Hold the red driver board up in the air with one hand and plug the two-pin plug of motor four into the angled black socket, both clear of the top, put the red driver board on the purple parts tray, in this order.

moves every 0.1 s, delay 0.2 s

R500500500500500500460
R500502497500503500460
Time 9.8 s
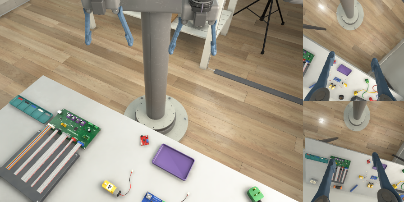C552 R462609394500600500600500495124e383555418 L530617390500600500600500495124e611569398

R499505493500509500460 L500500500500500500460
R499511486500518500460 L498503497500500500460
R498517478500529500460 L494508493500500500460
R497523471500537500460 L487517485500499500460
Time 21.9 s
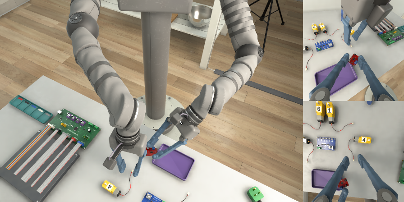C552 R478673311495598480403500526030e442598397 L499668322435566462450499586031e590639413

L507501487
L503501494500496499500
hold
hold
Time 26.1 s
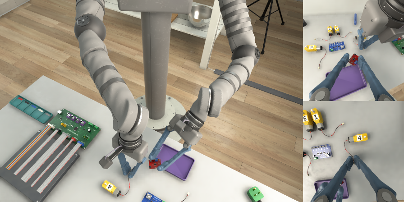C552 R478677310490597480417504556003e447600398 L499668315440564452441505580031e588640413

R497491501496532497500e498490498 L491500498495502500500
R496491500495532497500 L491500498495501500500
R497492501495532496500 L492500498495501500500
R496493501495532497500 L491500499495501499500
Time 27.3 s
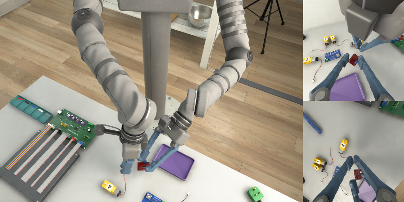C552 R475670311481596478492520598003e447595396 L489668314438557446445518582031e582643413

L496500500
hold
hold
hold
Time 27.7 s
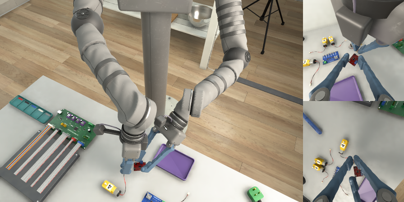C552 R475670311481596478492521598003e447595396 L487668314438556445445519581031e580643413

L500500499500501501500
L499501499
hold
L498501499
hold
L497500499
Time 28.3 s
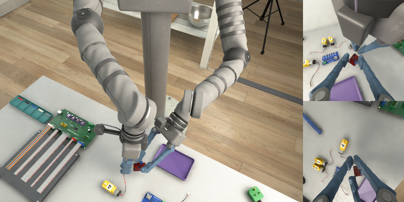C552 R475670311481596478492521598003e447595396 L487669313437556446445518582031e580643413

L497500500
L496500500
L497500500
L497500499
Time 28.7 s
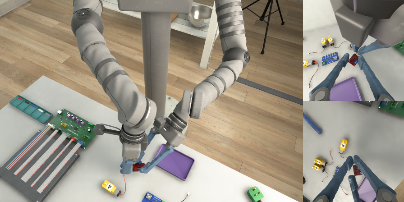C552 R475670311481596478492521598003e447595396 L486669313437556446445518582031e579643413

L497500499
L496500500
L496500500
L495499500
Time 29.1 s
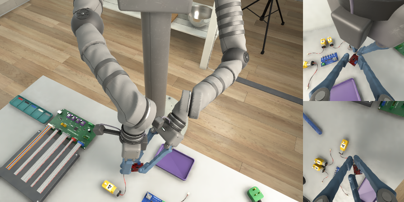C552 R475670311481596478493521598003e447595396 L485669313437556446445518582031e579643412

hold
hold
hold
L497499500
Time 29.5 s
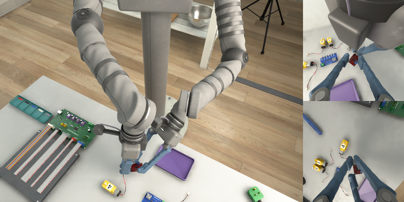C552 R475670311480596478493521598003e447595396 L485669313438556445445518582031e578643412

L496499500
L495499500
L494499500
L495499500500501501500
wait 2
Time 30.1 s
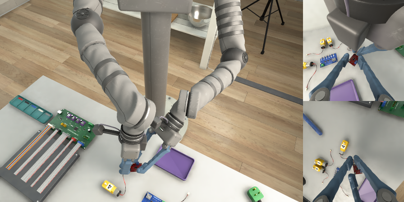C552 R474670310480596478493521598003e447595396 L484669313438556445445519581031e577643412

hold
L495499500
L494499500
L492499500
L492499500
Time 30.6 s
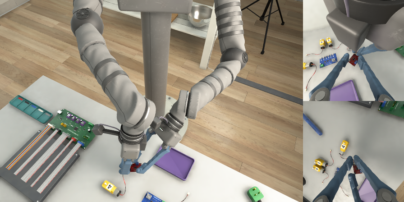C552 R474670310480596478493521598003e447595396 L484669313438556446445518582031e577643412

hold
hold
L495499501
L497499501
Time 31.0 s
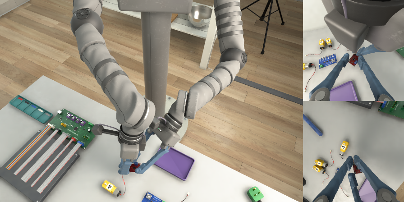C552 R474670310480595478493521598003e446595396 L483669313438556446445518582031e576643411

L498499501
L499499501
hold
hold
R504500501
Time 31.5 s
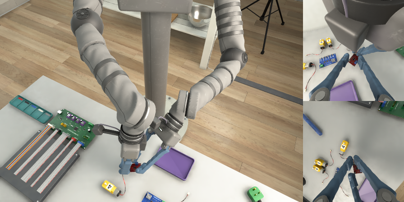C552 R474670311480596478493521598003e446595396 L484669313438556446445518582031e577643412

hold
hold
L495499500
L493499500
L492499500
L491499500
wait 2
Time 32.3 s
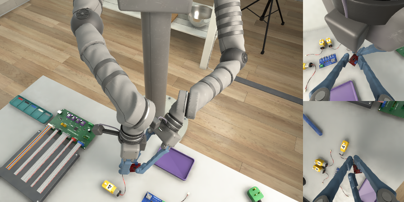C552 R474670310480595478493521598003e446595396 L483669313438556446445518582031e577643411

L495499501
L497499501e496502501
L499499501
L500499501
hold
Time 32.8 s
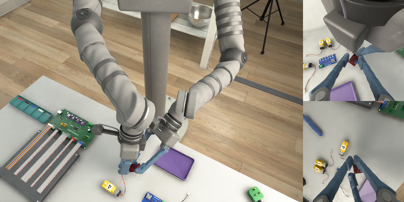C552 R474670310480595478493521598003e446595396 L483669313438556446445518582031e576643412

hold
hold
L499499500
L500499500
L501500500
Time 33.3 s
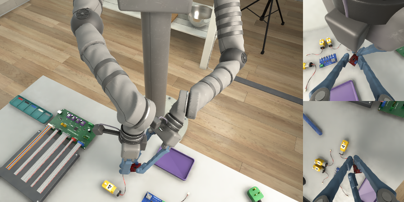C552 R474670311480596478493521598003e446595396 L484669313438556446445518582031e577643412

L501500500
L502500500
L503500500
hold
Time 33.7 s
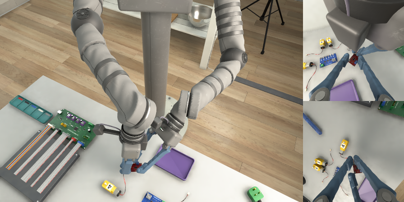C552 R475670311481596478493521598003e447595396 L484669313437556446446518582031e577643412

hold
hold
L501500500
L502500500
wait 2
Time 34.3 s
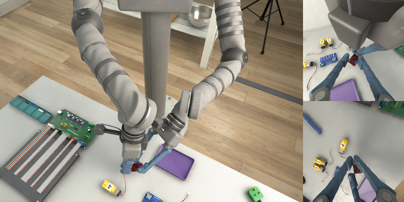C552 R475670311481596478492521598003e447595396 L485669313437556446446518582031e578643412

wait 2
L498500500
L497500500
L496500500
L496500500
hold
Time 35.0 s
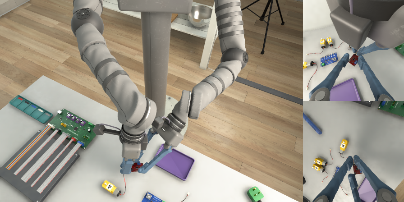C552 R475670311481596478493521598003e447595396 L485669313437556446446518582031e578643412

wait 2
L497499500
L495499500
L494499500
L494499500
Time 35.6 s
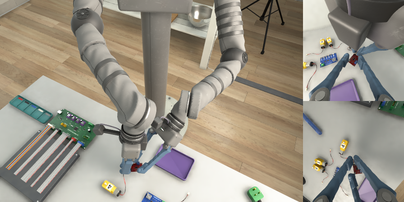C552 R475670311480596478493521598003e447595396 L485669313437556446446518582031e577643412

hold
hold
hold
L495499500
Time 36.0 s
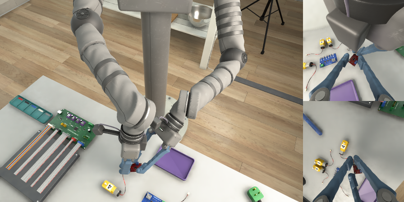C552 R474670311480596478493521598003e446595396 L484669313438556446445518582031e577643412

L494499500
L493499500
L492499500
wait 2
L496499501
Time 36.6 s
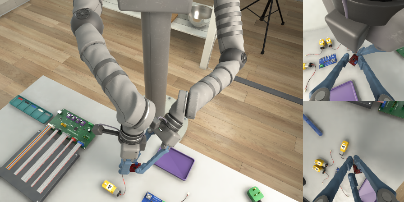C552 R474670310480595478493521598003e446595396 L483669313438556446445518582031e576643412

L498499501
L500499501
L501500500
L501500500
L502500500
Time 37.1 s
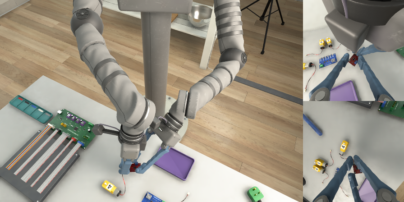C552 R474670311480596478493521598003e446595396 L484669313438556446445518582031e577643412

hold
hold
hold
R501500500500500500510
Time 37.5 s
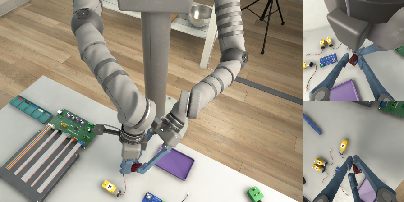C552 R475670311481596478493521598003e447595396 L485669313437556446446518582031e578643412

R501500500500500500506
hold
hold
hold
R497500500
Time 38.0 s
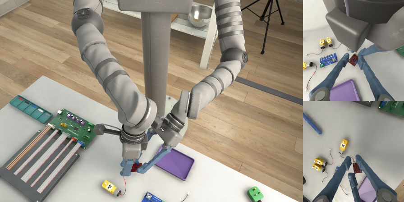C552 R475670311481596478493521598013e447595396 L484669313437556446446518582031e577643412

R495501500
R493503499
R494504499
hold
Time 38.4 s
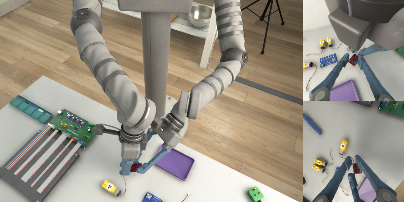C552 R474671311481596478493521598012e446595396 L484669313437556446446518582031e577643412

hold
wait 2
R500500500500500500488
hold
hold
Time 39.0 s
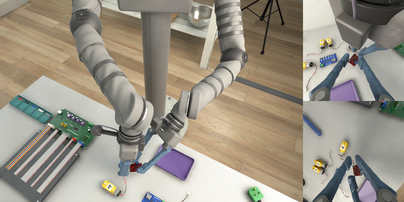C552 R473671311481596478493521598012e445595396 L484669313437556446446518582031e577643412

hold
hold
hold
hold
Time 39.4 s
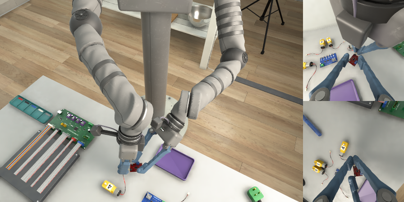C552 R473671310481596478493521598000e445595396 L485669313437556446446518582031e578643412

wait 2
L497500500
L496500500
L495500500
L494499500
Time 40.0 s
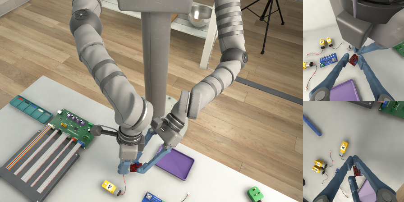C552 R473671310480596478493521598000e445595396 L484669313437556446446518582031e577643412

L494499500
L494499500
hold
hold
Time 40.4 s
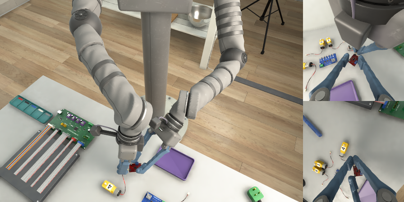C552 R472671310480596478493521598000e445595396 L484669313438556446445518582031e577643412

L494499500
L492499500
L490499500
R505500501 L489499500
hold
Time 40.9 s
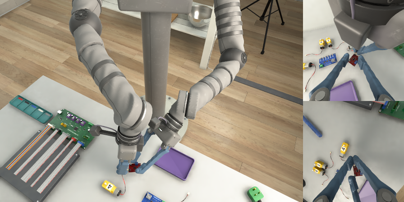C552 R472671310480595478493521598000e445595396 L483669313438557446445518582031e576643412

hold
L500500499
L503500499
hold
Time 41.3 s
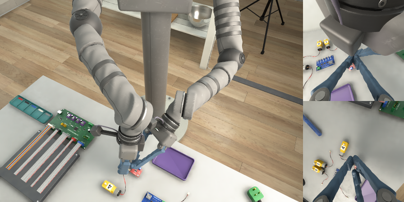C552 R473671310481596478492521598000e446595396 L481669313437556446446518582000e575643411

hold
hold
R498500500501495500500 L504500500
R497501500502489501500 L508499500500500500540
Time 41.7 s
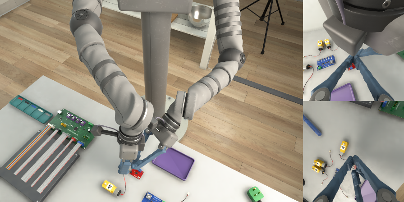C552 R473671310481596478493521598000e446595396 L481669313437556446446518582000e575643411

R494501500504480502500 L513499500501502500540
R493502499505472502500 L515499499502506499540
R493502499506465503500 L513500498504510498540
R493503499506461503500 L509501497505515497530
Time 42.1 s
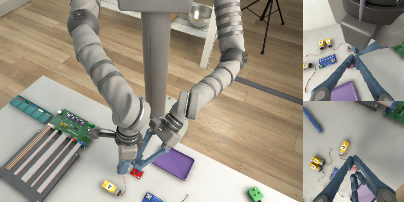C552 R472672310483596478473517595000e442595396 L485669313436556448447517583015e578642411

R495503499505460503500 L505502496507518497500
R495504499505460503500 L503502496508520497500
R497505499504459503500 L502501496508520497500
R499506499504459503500 L501501497508520497500
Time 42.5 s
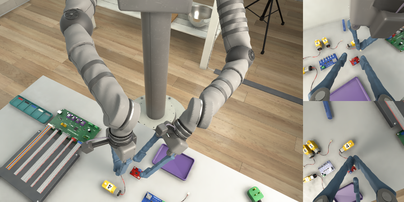C552 R470673310489597478433509574000e437595396 L487669311430562465465513593045e579634404

R500506499503459503500 L499501497507519498500
R502507499503460503500 L496502499506517498500
R503507500502461503500 L492502500505515499500
R503507500501463503500 L491503502505513499500
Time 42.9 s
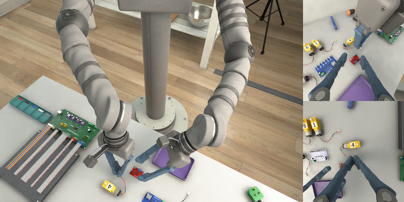C552 R470675310495598479408504540000e435595396 L487670310426565484484506599045e573625397

R503505500500470503500 L491502502504510499500
R502504500500478502500 L494502502502507499500
R501502500500488501500 L497501501501504499500
hold
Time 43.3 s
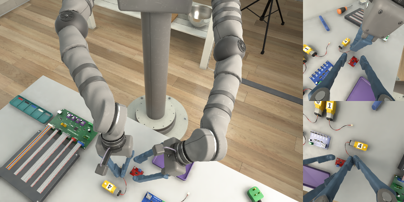C552 R471677310500598479400500498000e434596397 L484671311425566499500500600045e558613390

R500500500 L499500500
hold
hold
R500500500 L500505500500497499500
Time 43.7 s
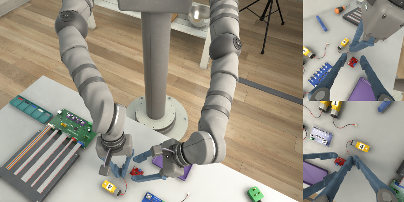C552 R471677310501598479400500493000e434596397 L484671311425567501501500600045e556612389

L500510500500495500500
L500515500500493500500
L500516500500494500500
L500515500500496500500
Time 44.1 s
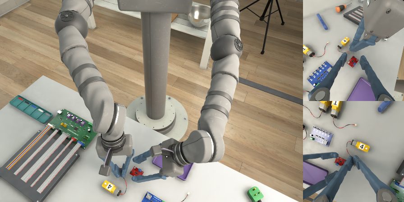C552 R471677310501598479400500493000e434596397 L484674311426567498497500600045e558615390

L500512501
L500507503
L500503505
L500501506
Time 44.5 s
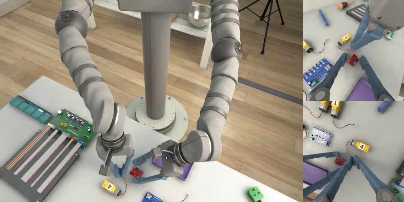C552 R471677310501598479400500493000e434596397 L484678311426567495493500600045e559618392

L499500506
hold
L501499500
L501499497
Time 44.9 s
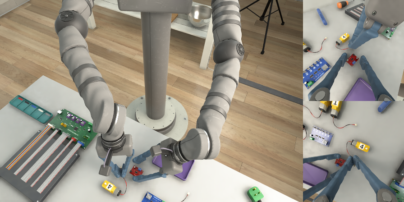C552 R471677310501598479400500493000e434596397 L483678313426567495493500600045e562620393

L500498495
hold
hold
hold
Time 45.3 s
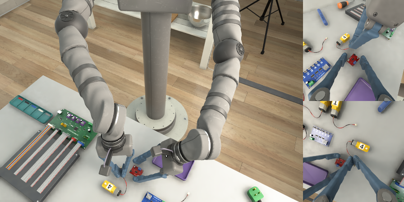C552 R471677310501598479400500493000e434596397 L484678312426567495493500600045e561619392

L500501502
L500502503
L500502506
L500502508
L500501510
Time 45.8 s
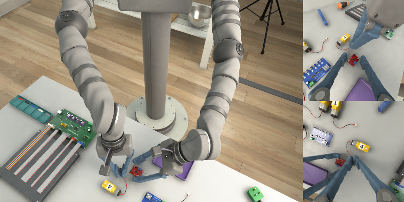C552 R471677310501598479400500493000e434596397 L484678312426567495493500600045e561620392

L500500511
L499500509
L500500506
L499500501500503500500
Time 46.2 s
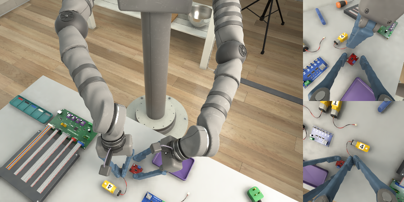C552 R471677310501598479400500493000e434596397 L483678316426567495493500600045e566623395

L500500497500505500500
L500499495500506500500
L500498494500506500500
hold
